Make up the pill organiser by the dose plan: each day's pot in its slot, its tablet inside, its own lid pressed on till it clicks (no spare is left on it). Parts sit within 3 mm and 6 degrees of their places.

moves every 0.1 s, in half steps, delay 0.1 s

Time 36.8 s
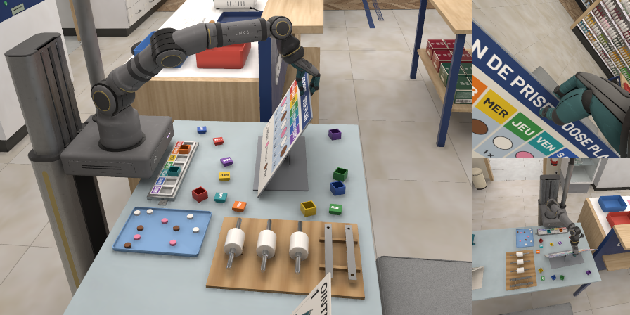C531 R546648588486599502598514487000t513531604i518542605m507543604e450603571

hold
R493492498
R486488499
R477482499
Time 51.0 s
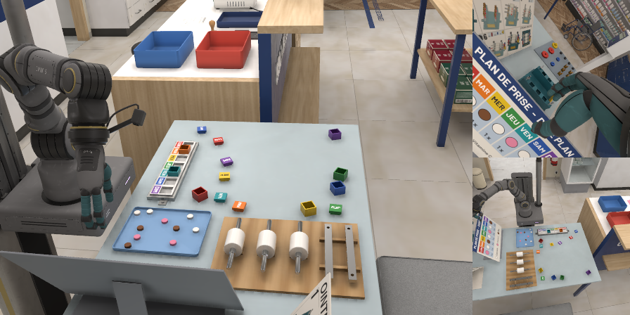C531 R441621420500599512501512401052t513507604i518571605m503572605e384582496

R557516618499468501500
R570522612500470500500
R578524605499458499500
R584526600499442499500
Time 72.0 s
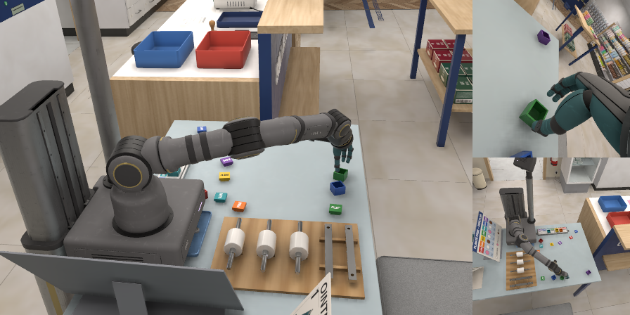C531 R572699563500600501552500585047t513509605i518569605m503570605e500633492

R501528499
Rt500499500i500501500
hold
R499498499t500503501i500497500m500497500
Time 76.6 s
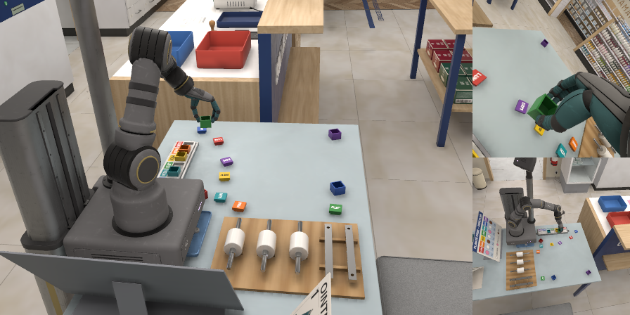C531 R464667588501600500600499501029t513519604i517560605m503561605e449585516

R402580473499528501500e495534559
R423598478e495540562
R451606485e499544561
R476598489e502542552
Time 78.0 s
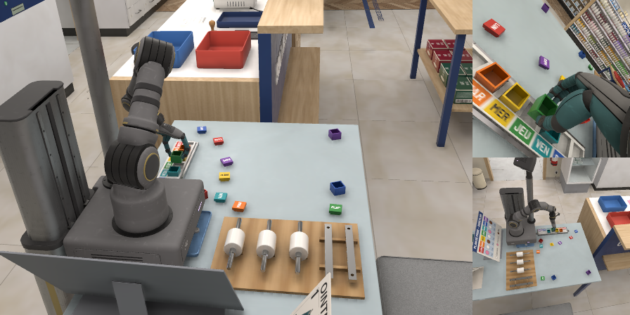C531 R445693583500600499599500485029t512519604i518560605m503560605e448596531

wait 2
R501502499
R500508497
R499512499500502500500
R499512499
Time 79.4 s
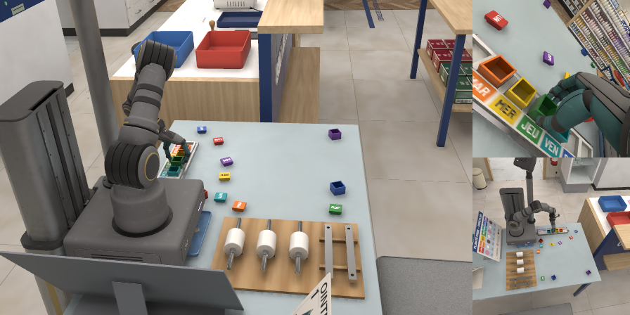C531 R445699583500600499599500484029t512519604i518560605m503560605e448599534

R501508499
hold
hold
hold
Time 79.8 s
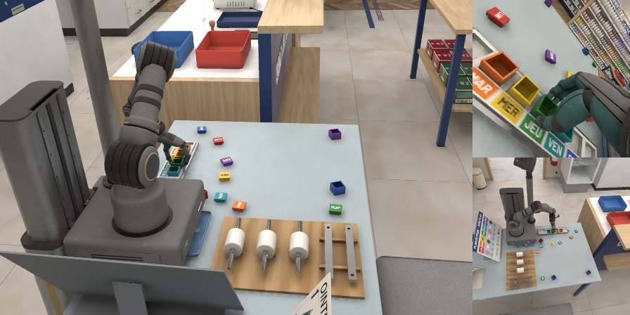C531 R445700583500600499599500484029t512519604i518560605m503560605e448600535

Rt501508498i500495499m500497499
Rt500501500i500500501m500499500
Rt500499500i500501500m500501500
Rt500499500i500502500m500502500
Rt500498500i500502500m500503500
Rt500498500i500503500m500503500
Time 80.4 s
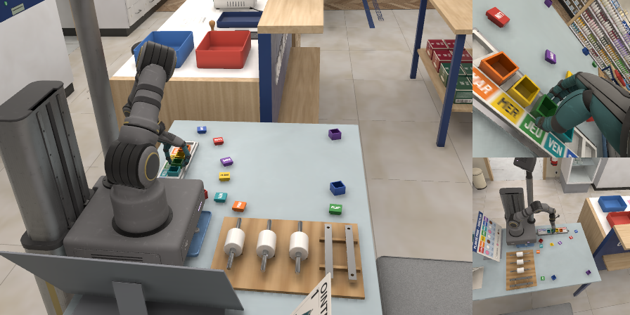C531 R445700583500600499599500484033t512516604i518562605m503562605e448600535

Rt500496500i500503500m500503500
Rm500503500
Rt501498500i500502500
Rt501499500m501501500
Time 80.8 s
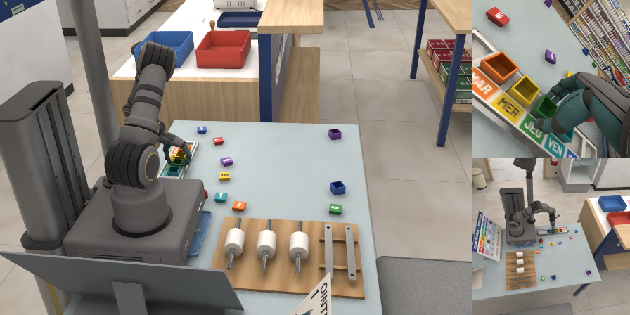C531 R445700583500600499599500484040t512513604i518565605m503566605e448600535

R504482496t501495500i500505500m501504500
R507450496t500494500i500506500m501506500
R530432489m500505500
R566438477500494500500t500497500i500503500
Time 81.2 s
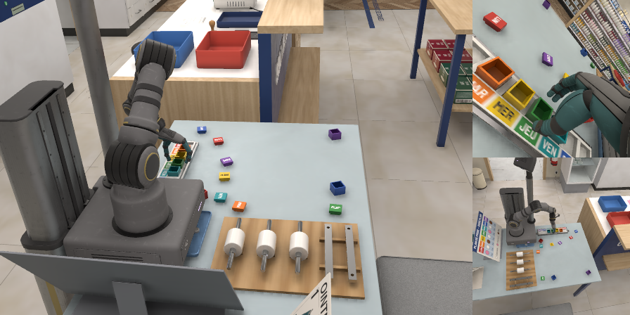C531 R446695583500600500599500484048t512509604i518570605m504570605e448598534

R602460466500490500500
R622478461500488500500
R628488459500488500500
R628494459500488500500
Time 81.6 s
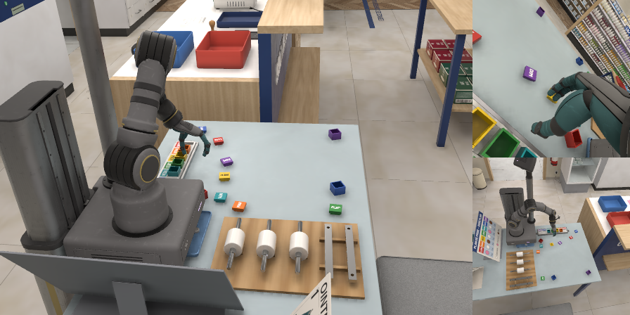C531 R466689577500600500600500491052t512507604i518572605m503572605e452588520

R629496457500488500500
R631496459500488500500
R631494459500488500500
R629494457501488499500
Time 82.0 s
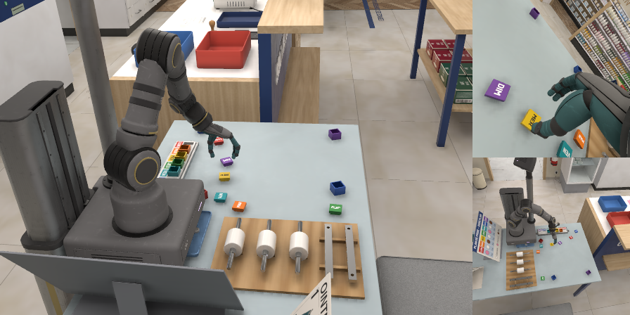C531 R488688570499600500600501498052t512507604i518572605m503572605e455585512

R629494457501488499500
R628494459501488499500
R628494459501488499500
R629496457500488500500e543512476
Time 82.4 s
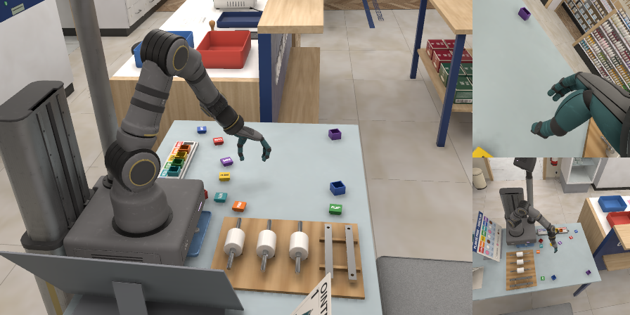C531 R511687562500600500600500506052t512507604i518572605m503572605e460585507

R629496457500488500500e549516477
R631496459501488499500
R629494457501488499500
R628494459501488499500
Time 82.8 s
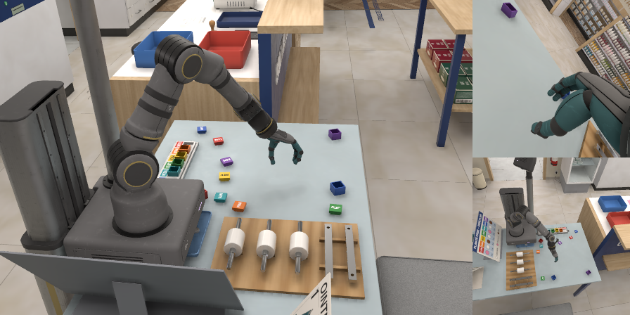C531 R531687556499600500599501512052t512507604i518572605m503572605e467588504

R628494459501488499500
R629494460501488499500
R623494460501488499500
R611496464501490499500
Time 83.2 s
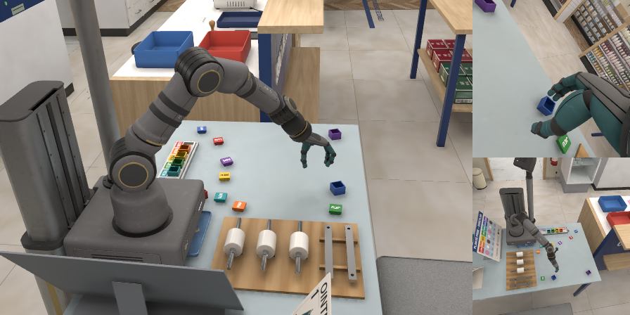C531 R556686548499600500598501521052t512507604i518572605m503572605e480596498

R583496472501492499500
R546498485
hold
hold
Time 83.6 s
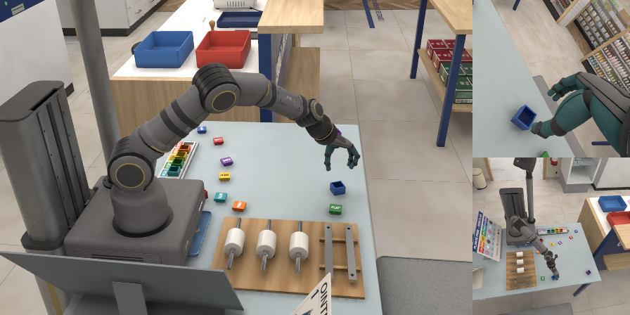C531 R567686544500600500597500524052t512507604i518572605m503572605e486602494

hold
hold
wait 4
R499524499
R499550499499498501500t500502500i500498500m500498500
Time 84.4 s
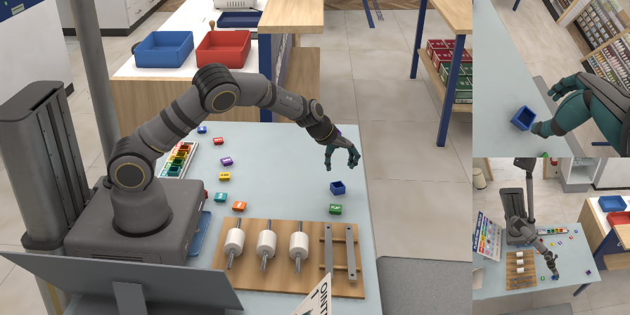C531 R567686545500600500597500524052t512507604i518572605m503572605e486602495

R499568499t501506500i500497500
R499570499t500502500i500498500m500498500e519530518
R499562499e515526516
R499548499e512522513
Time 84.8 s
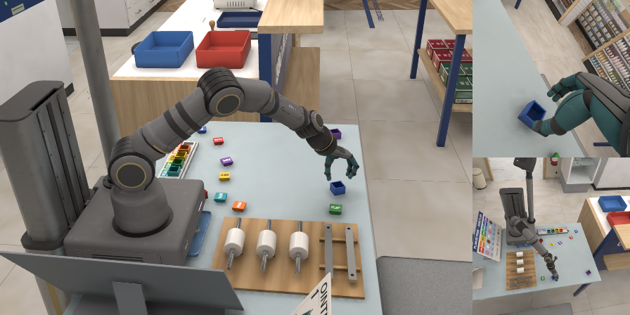C531 R567697545499600500597501525047t513510604i518569605m503570605e490607498

R500528497
R500512497
hold
Rt500503500i500497500m500497500
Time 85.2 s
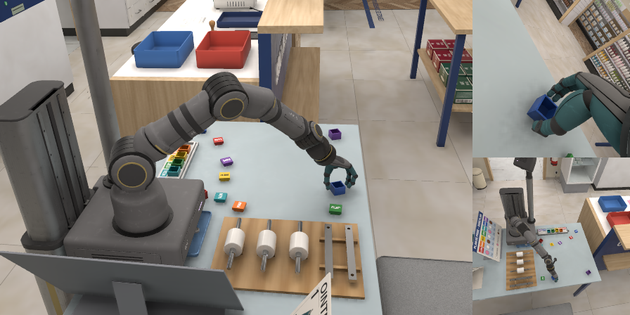C531 R567702544499600500597501525047t513509604i518569605m503570605e491609499

Rt500508500i500492500m500491500
Rt500502500i500497500m500497500
Rt500506500i500497500m500498500
Rt500501500i500498500m500498500
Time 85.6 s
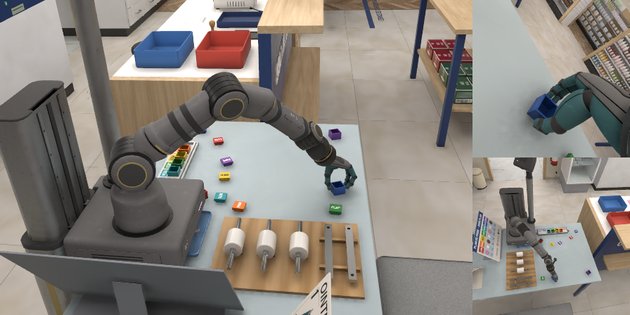C531 R567702544499600500597501525038t513514604i518565605m503565605e490609499

Rt500504500i500495500m500495500
Rt500504500i500495500m500495500
Rt500504500i500495500m500495500
Rt500502500i500498500m500499500
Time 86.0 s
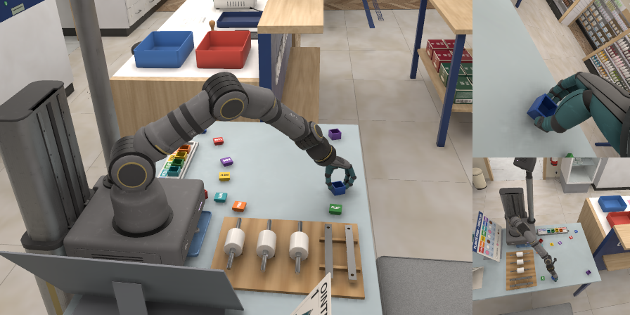C531 R567702544499600500597501525031t513516605i518560606m503560606e490609499

Rt501508499i500495499m500497499
Rt501515497i500492498m500496498
Rt501517496i500491497m500495498
Rt501518496i500489497m500493498
Rt501517496
hold
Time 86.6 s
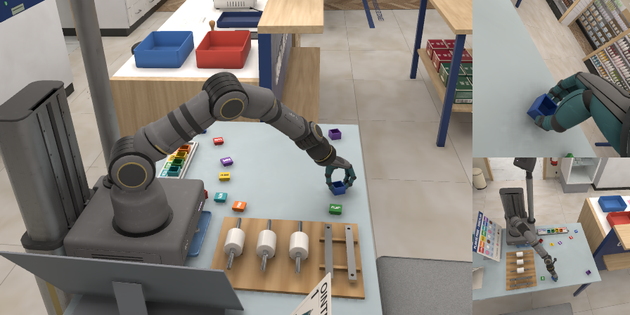C531 R567702544499600500597501525029t513518604i518559605m503560605e490609499

hold
R499466499
R494436500
R476418500500494500500
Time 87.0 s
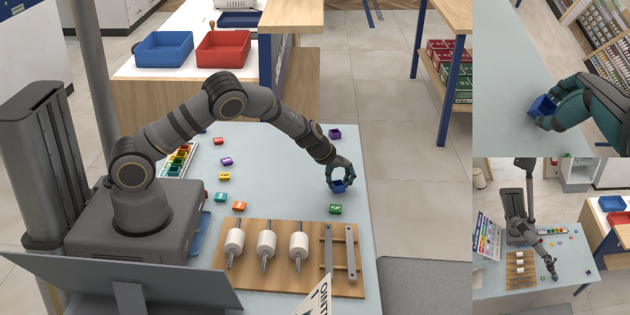C531 R566698544500600500597501525029t513518604i518559605m503560605e489606497

R455422504500482500500
R430446507500460500500
R413472509500440500500
R395492510501426501500
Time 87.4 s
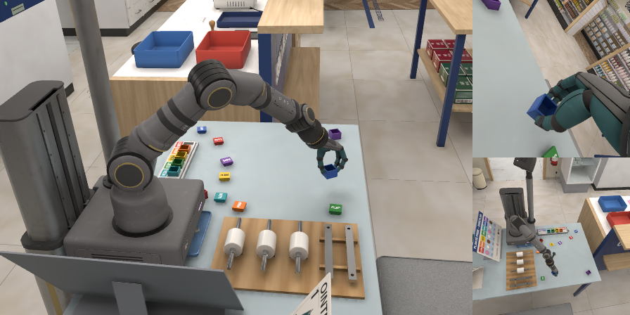C531 R556687546500600499590500544029t513518604i518559605m503560605e483597490

R382498511501420501500
R375498512501418501500
R372498514501418501500e508536387
R373498516501418501500e513554390
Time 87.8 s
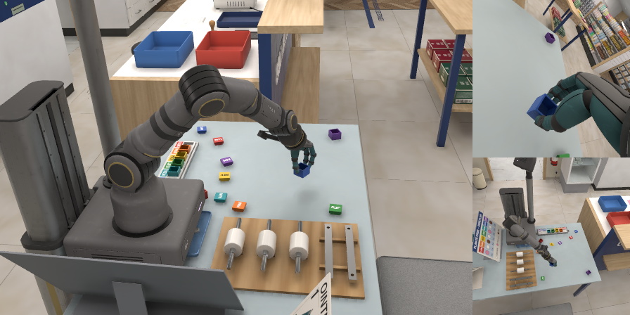C531 R535688548500600499559501581029t513518604i518559605m503560605e481598474

R375496515501420501500e515566402
R373494513503420500500
R373496513501418501500
R373496513503418503500
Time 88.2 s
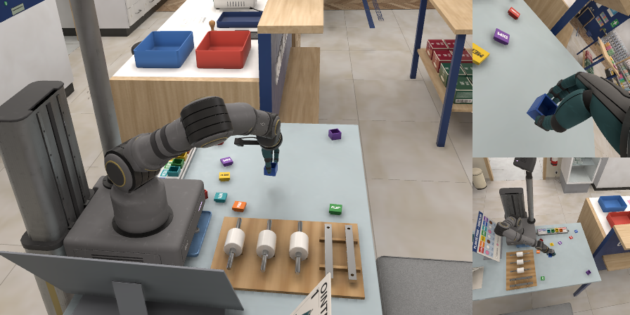C531 R512687551501600499515501599029t513518604i518559605m503560605e483608459

R373498513503418503500
R373498513501420501500
R372498514501420501500
R372500514500420503500
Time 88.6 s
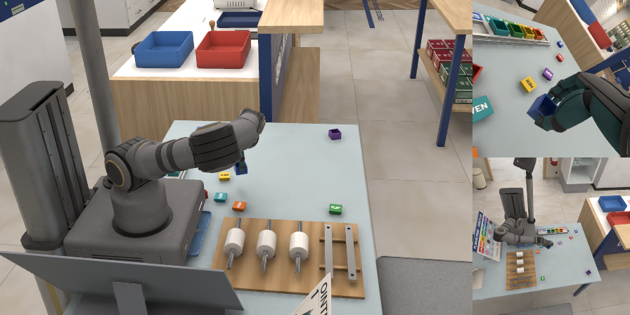C531 R490687554501600500466501594029t513518604i518559605m503560605e488618456

R371500513500418503500e539548540
R372498514501418501500e540540553
R373498513501420501500e540536570
R373498513501420501500e536528586
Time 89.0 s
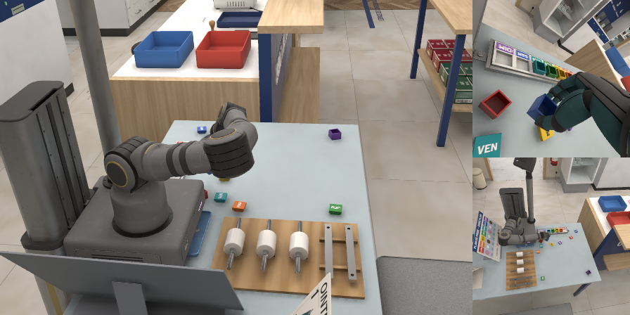C531 R467687557501600500425500566029t513518604i518559605m503560605e494625465

R378500512499422501500e533526598
R398502510499424501500
R422506507499430501500
R437522506501452501500
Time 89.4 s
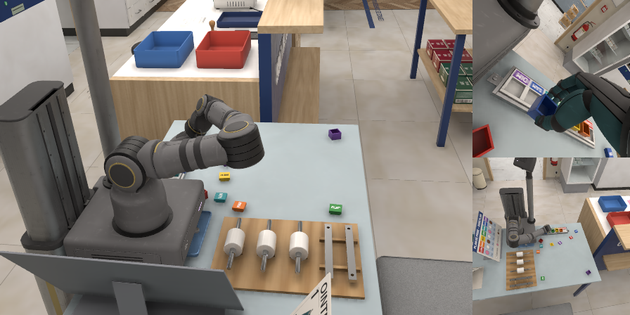C531 R448688559500600500403500525029t513518604i518559605m503560605e499629482

R445536505
R462532503
hold
R494504497
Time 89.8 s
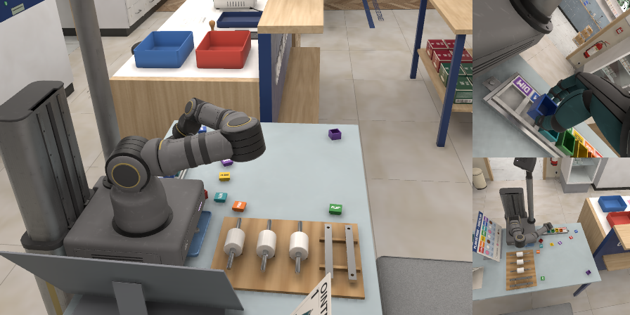C531 R441693560500600500401500515029t513518604i518559605m503560605e500631489

R500500497500500500500
hold
R501500499
R501504499
R503508497
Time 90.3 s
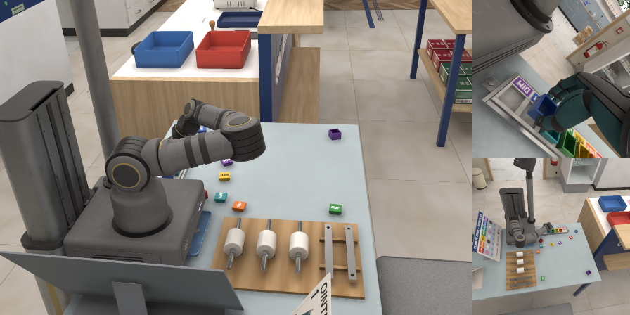C531 R441693560500600500401500515029t513518604i518559605m503560605e500631489

R503510497
R503512497
R501512499
R501512499
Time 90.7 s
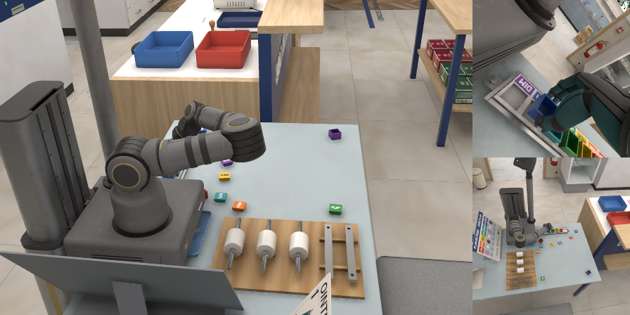C531 R441695560500600500401500515029t513518604i518559605m503560605e500632489

R501512499
R501512499
R500514497
R500514497
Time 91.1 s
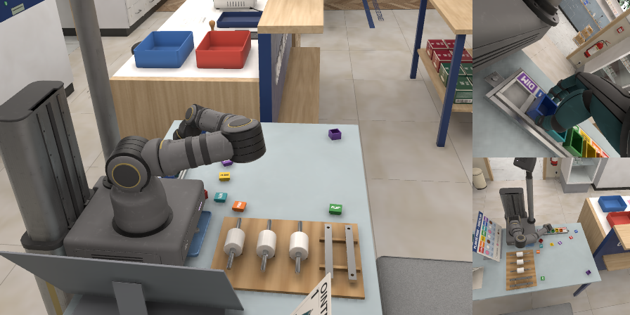C531 R441698560500600500401500515029t513518604i518559605m503560605e500632490

R500514497
R501514499
hold
R500504497
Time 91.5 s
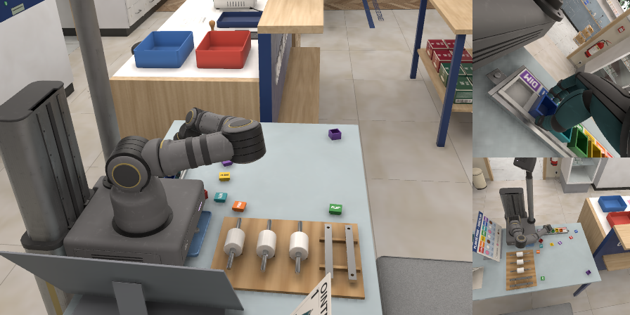C531 R441700560500600500401500515029t513518604i518559605m503560605e500633490

hold
hold
hold
Rt501512497i499493499m501496499
Rt500504500i500498500m500499500
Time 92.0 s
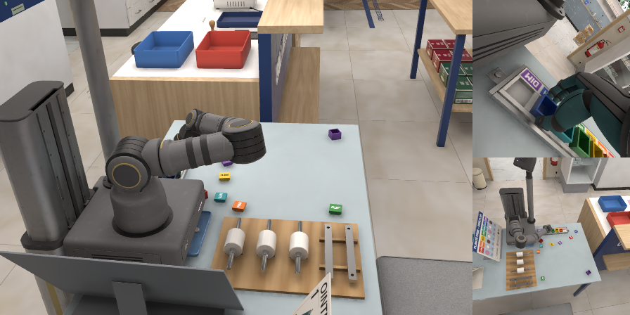C531 R441701560500600500401500515029t513518604i518559605m503560605e500633490

Rt500499500i500501500m500501500
Rt500498500i500501500m500501500
Rt500498500i500502500m500502500
Rt500498500i500502500m500502500
Rt500496500i500505500m500505500
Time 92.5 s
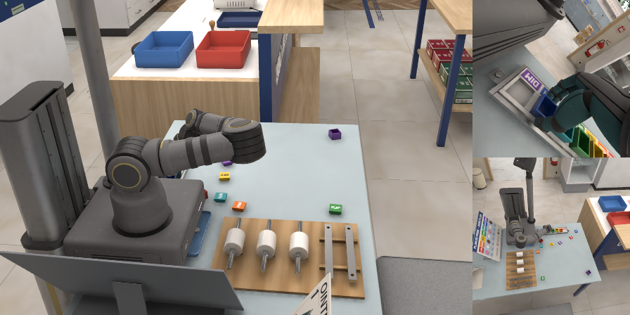C531 R441701560500600500401500515034t512515605i518562605m503562606e500633490

Rt500497500i500504500
hold
hold
R501494499
R501474499
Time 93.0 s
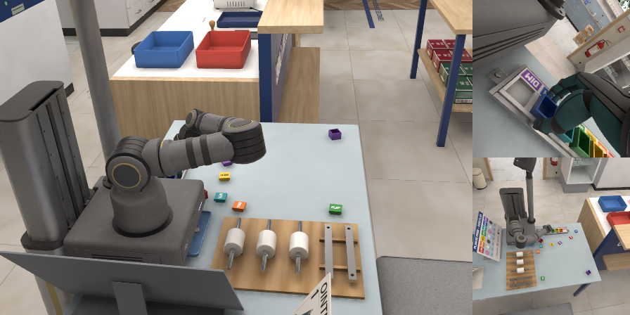C531 R441701560500600500401500515041t512512605i518566605m503566606e500633490

R501452499e497490494
R499436499
R500434497
R500454497
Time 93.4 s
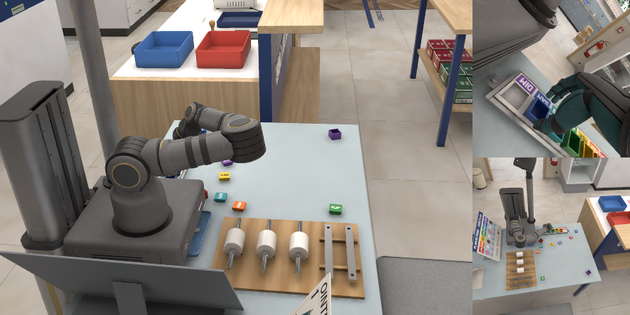C531 R441692560500600500401500515041t512512605i518566605m503566606e500630488

hold
hold
R501498499
hold
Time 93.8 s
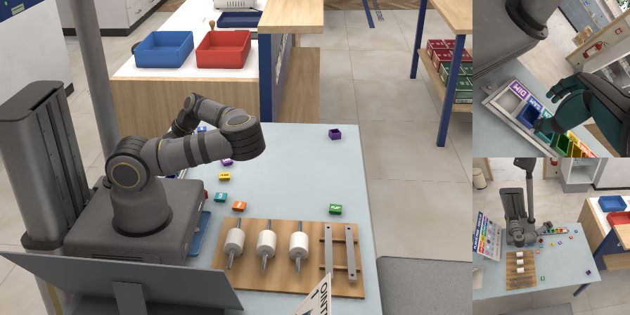C531 R441688560500600500401500515041t512512605i518566605m503566606e500629488

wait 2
Rt506502500i500505500m500501500
Rt528516498i501520498m500512502
Rt543535487i502537490m500534499
Rt540552472i503542483m500551488
Rt515559462i503532482m500546482
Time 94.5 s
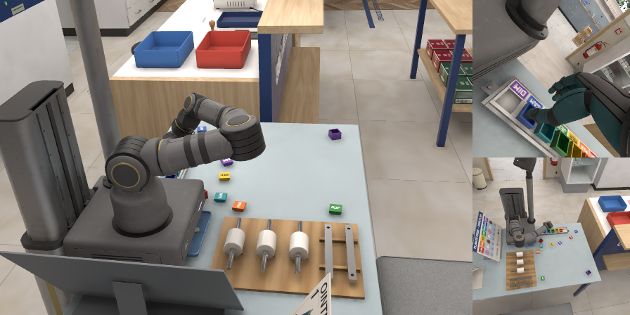C531 R441688560500600500401500515045t546532600i519592601m503588608e500629488

Rt493547467m500526485
Rt490525481i501508493m500510492
Rt493508494i499501500m500504496
Rt498494505i494480515m500482511
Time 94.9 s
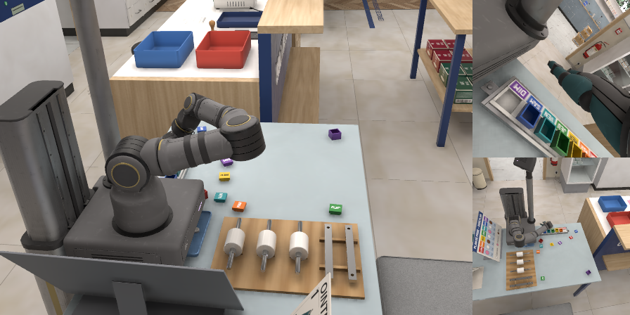C531 R441688560500600500401500515023t552584564i522617586m503624591e500629488

Rt493481511i492452523m500441512
Rt483470511i494433517m501417485
Rt473463501i498445506m502433462
Rt475468495i500468498m502467460
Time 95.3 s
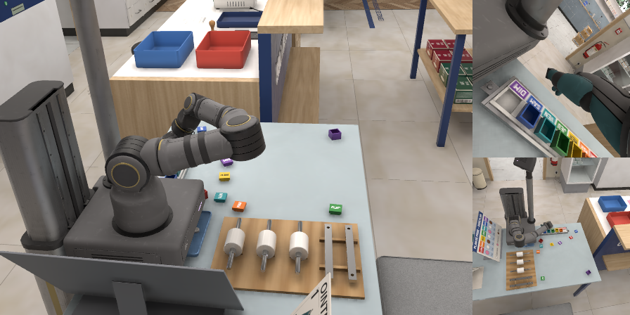C531 R441688560500600500401500515000t540564575i513565608m504553594e500629488

Rt482480494
Rt492491497i500496499m500499493
Rt496496498i500496499m500500498
R511488498500502500500
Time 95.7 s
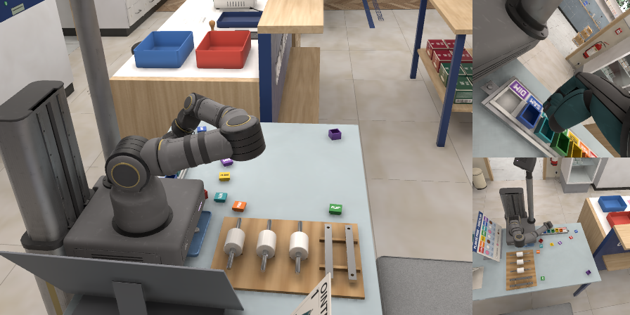C531 R441688560500600500401500515000t519539569i514544605m505537563e500629488

R530474494501508501500i501496499
R558470490503522503500t499499499i501497499
R587480485504542504500
R610492481507554505500i500499500e483506387
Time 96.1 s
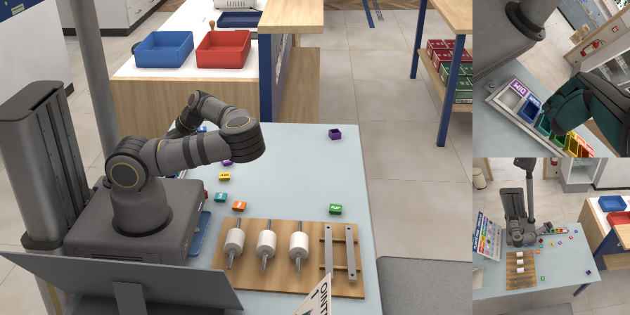C531 R448685559499600501403499523000t518537568i515540604m505537563e499629479

R623498477507560505500e476514389
R628498477508560503500
R630500479508560503500i500501500
R630500479510560502500
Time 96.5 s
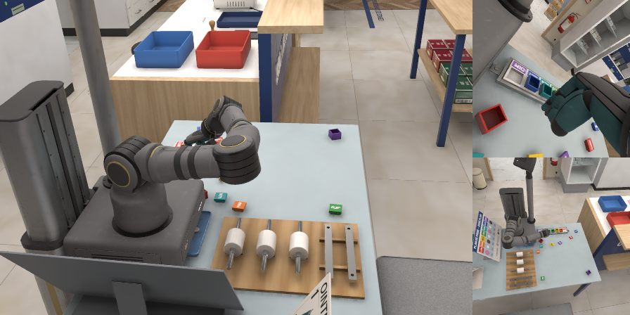C531 R469684555497600507417494556000t518537567i515540604m505537563e494631460

R628500477508560500500i500501500
R628498477510560499500
R628498477509560498500i500501500e469502452
R627500478509560498500i500501500
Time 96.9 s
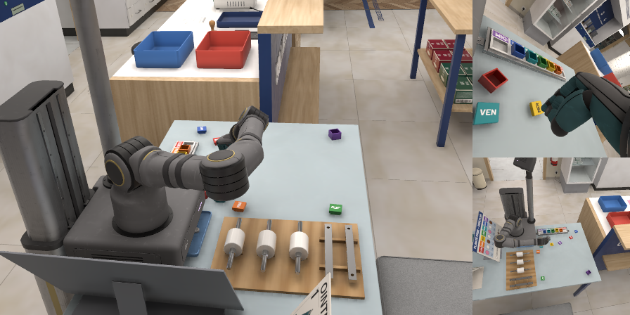C531 R492684552500599513443489582000t518537567i515538604m505537563e488631450

R627500478509560498500i500501500
R628500480510562496500i499500500
R628498480509562495500
R627500478507564493500i500501501
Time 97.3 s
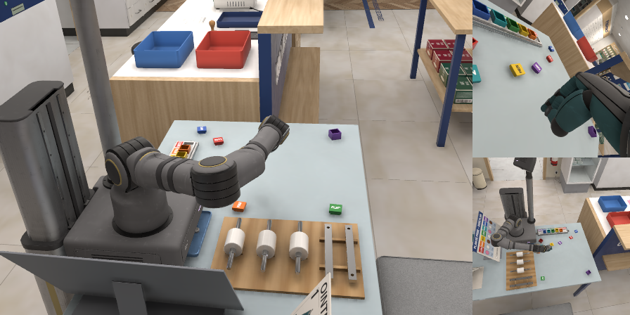C531 R515684548507598517477485596000t518537567i515537604m505537563e485630446

R626500477509566492500i500502501e493464504
R626500477509570492500
R623502477507574490500
R621500478506570489500
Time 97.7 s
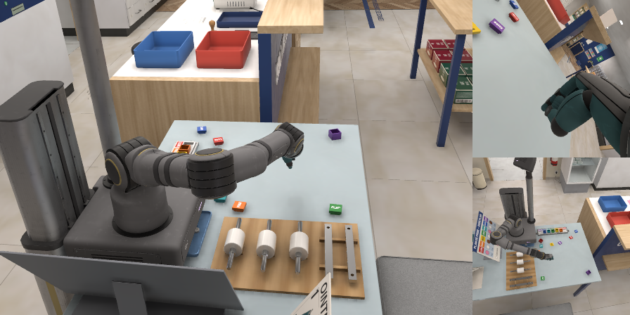C531 R538685544517597516517481597000t518537567i515540604m505537563e485621450

R623498477506562489500
R624496475505554490500
R626498471502550490500
R626498471502550490500
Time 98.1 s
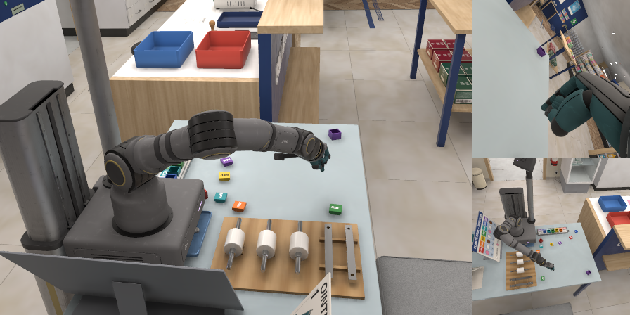C531 R560685539527596511550477583000t518537567i515540605m505537563e487608465

R627496470500552489500
R627494470500554489500
R629494469499554487500
R627494467498556489500
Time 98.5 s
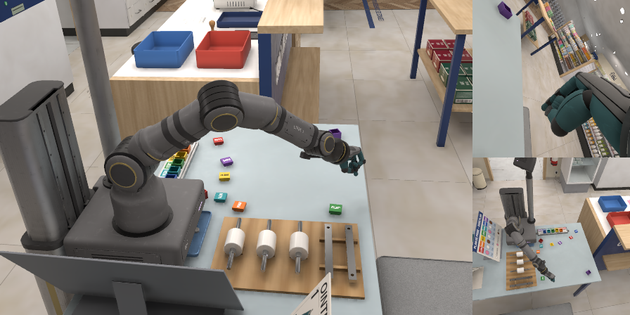C531 R582686533534594502572473564000t518537567i515540605m505537563e490606487

R627496467496558487500
R619494472495556488500
R606494482495550488500
R574496492498536491500
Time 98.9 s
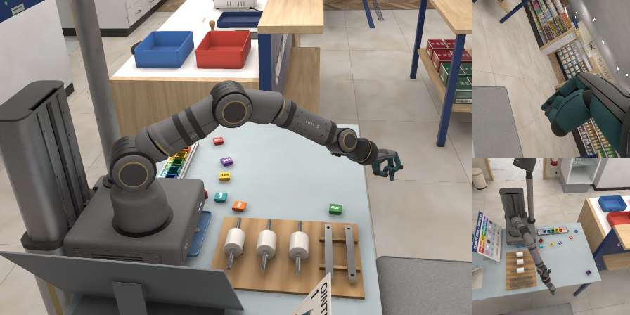C531 R604686525537592488588470536000t518537567i515540605m505537563e495621505

R538498500
hold
hold
R500500500499500499500
